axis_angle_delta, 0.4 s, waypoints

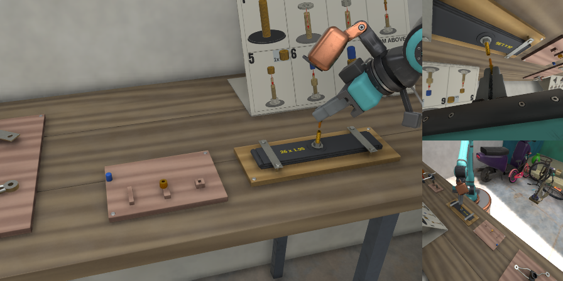R 560 186 101, 64 24 -73, -35 94 0, 3. Camera 151 756 504, 65 -50 -57, -61 -79 -1

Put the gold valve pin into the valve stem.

position: 0.0 -0.2 -0.6; rotation: -0.35 0.29 -0.89 0.2; gripper: 0.2
